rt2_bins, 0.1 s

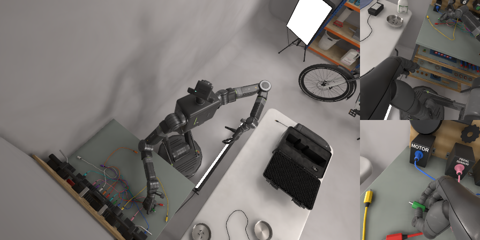R 405 -587 17, 42 15 -90, 35 -94 0, 2, tips 19 35 107, 18 59 109, 7 45 63, -10 43 56, -22 41 51. L 236 134 258, -63 -41 -66, -71 65 27, 96, tips 15 12 123, 21 -106 124, 4 -106 125, -13 -107 122, -28 -104 102. Base. Camera 539 -696 1720, -35 35 -87, 53 84 13

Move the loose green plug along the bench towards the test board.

0 129 126 124 128 128 120 255 128 128 128 128 128 128 128 128 128 128 128 128 128 128 128 128 128 128 128 128 128 0 128 128 128 128 128 128 128 128 128 128 128 128 128 128 128 128 128 128
